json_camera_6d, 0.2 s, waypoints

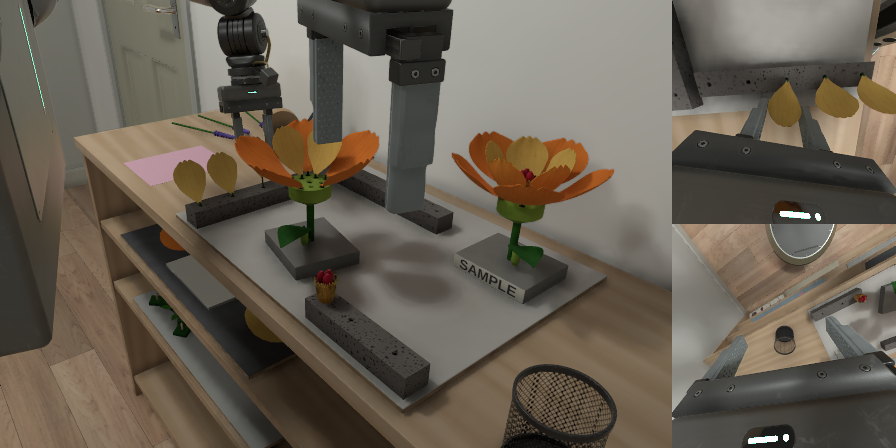R 16 -45 358, -1 88 47, -37 -44 82, 110. L -155 -145 1067, 7 96 28, -93 17 -33, 43. Base. Camera 1371, 1 -88 -47
{"right": {"position": [0.016, -0.045, 0.358], "rotation": [-0.928, 0.168, -0.331, -0.371, -0.441, 0.817], "gripper": 0.110}, "left": {"position": [-0.155, -0.145, 1.067], "rotation": [0.367, 0.234, -0.900, -0.927, 0.168, -0.335], "gripper": 0.043}, "base": [0.000, 0.000, 0.000]}

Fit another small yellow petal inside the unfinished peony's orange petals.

{"right": {"position": [0.016, -0.045, 0.358], "rotation": [-0.928, 0.169, -0.331, -0.371, -0.442, 0.817], "gripper": 0.110}, "left": {"position": [-0.155, -0.176, 1.049], "rotation": [0.384, 0.234, -0.893, -0.921, 0.172, -0.351], "gripper": 0.042}, "base": [0.000, 0.000, 0.000]}
